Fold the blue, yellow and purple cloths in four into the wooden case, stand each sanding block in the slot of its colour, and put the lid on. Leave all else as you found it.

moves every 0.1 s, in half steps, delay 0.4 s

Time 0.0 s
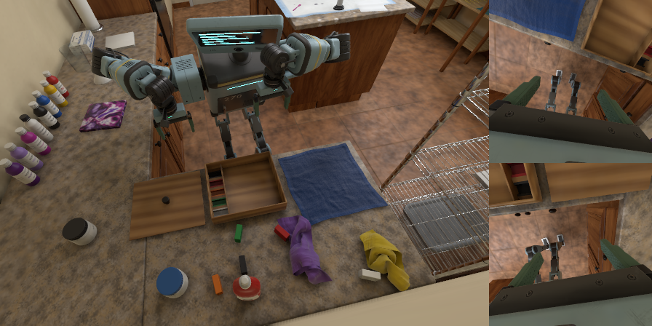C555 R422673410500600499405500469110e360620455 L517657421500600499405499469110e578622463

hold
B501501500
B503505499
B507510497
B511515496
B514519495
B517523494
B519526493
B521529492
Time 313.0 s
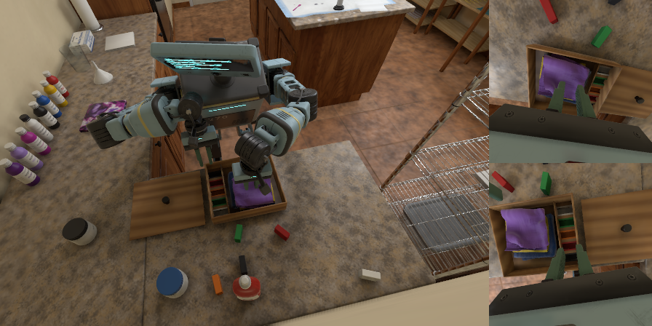C555 R452668369506595470405497469022e372639384 L496671345495600506402496481022e541636403

R458502493508496503500e469504519
R478502496
R493500500502500501500
hold
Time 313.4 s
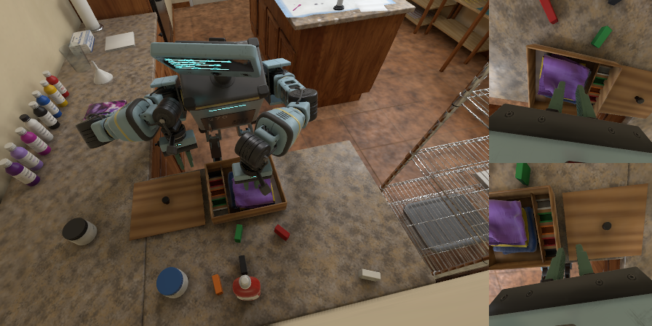C555 R437669367504598479406497466022e362642388 L496671345495600506402496481022e541636403

hold
hold
L502500501 B500500499
L506500502500498500500 B500501498
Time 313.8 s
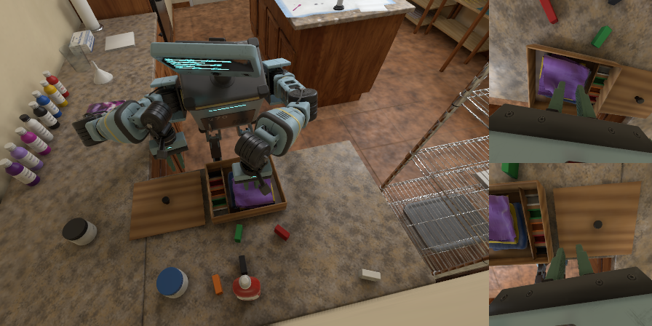C555 R431669366503598483407497464022e358643390 L496671345495600506402496481022e541636403

L509500502 B501501496
L510500503500498500500 B501501494
L512502504500496500500 B501500492
L515500506500496500500 B501500491
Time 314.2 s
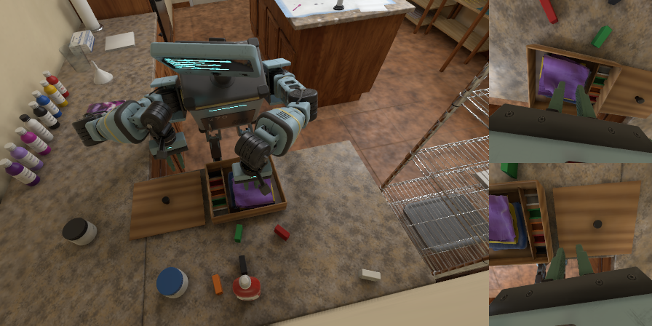C555 R431669366503598483407497464022e358643390 L496671345495600506402497481022e541636403

L518500509500496500500 B501501490
L521500508500496500500 B501502488
L526500509500494500500 B501502486
L526500509500494500500 B501501485
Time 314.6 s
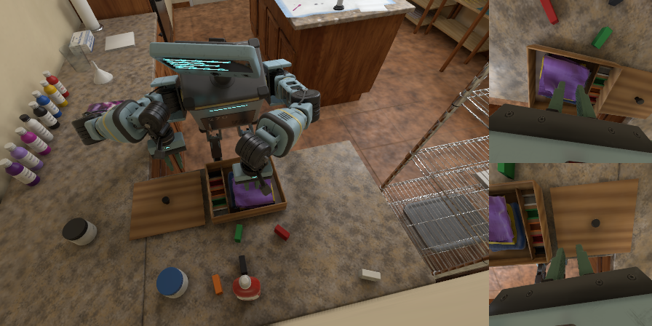C555 R429669367503598483406497466022e357643392 L497671345495600506402496480022e543636402

L526498512500494500500 B502501484
L529498511500492500500 B502502483
L532500511500492500500 B502502481
L535502513500492500500 B502502480
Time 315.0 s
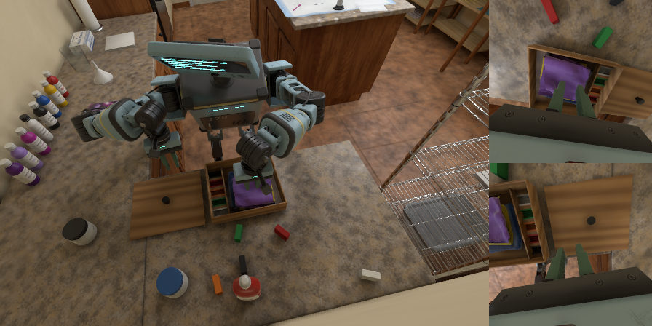C555 R425669368502598483405497470022e354643395 L497671345495600506402497480022e546636400

L534500515501492498500 B502502479
L535500513503492500500e535492516 B502502479
L538500513502492501500e538494516 B502502478
L539498514500492500500 B502503478
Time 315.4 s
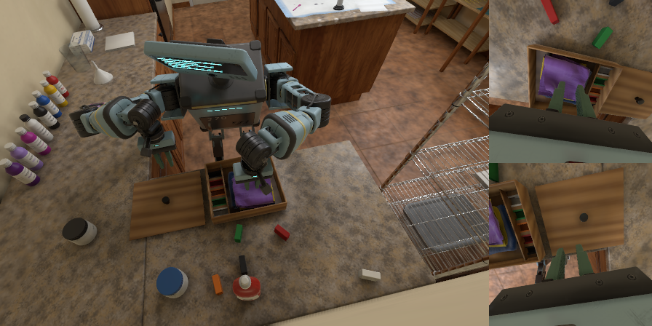C555 R420669369501598483403497475022e350643401 L497671345495600506402496480022e550636397

L540500517500490500500 B503503477
L540500517500490500500 B503502476
L539500514500490500500 B502502476
L538500516500490500500 B502502476
